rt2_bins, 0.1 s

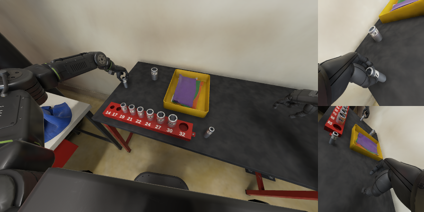R 418 -419 178, 10 -10 -99, 70 71 0, 25, tips 12 13 105, 13 66 105, 5 37 62, -8 34 56, -18 33 50. L 647 313 63, 0 0 -100, -87 50 0, 17, tips 13 -26 104, 20 -55 105, 5 -56 105, -8 -34 48, -18 -34 44. Base. Head 8 52. Camera 127 10 501, 61 9 -79, 14 -99 0

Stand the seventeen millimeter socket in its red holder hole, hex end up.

0 128 128 128 128 128 128 176 128 128 128 128 128 128 128 128 128 128 128 128 128 128 128 128 128 131 128 128 128 248 128 128 128 128 128 128 128 128 128 128 128 128 128 128 128 128 128 128 128 128
